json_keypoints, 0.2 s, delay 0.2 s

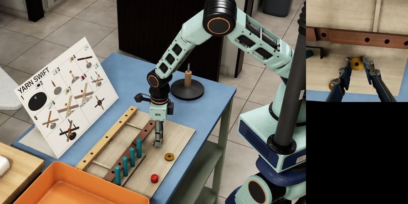R 309 354 34, -1 0 -100, 82 -57 0, 32. Base. Camera -788 954 1191, 70 -36 -62, -46 -89 1
{"arm": {"points": [310.0, 354.3, 153.7, 287.9, 368.6, 33.7, 330.9, 339.0, 33.6]}, "base": [0.0, 0.0, 0.000]}

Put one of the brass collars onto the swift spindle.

{"arm": {"points": [339.2, 321.4, 206.4, 330.0, 326.5, 86.5, 347.2, 316.2, 86.4]}, "base": [0.1, -0.1, 0.000]}
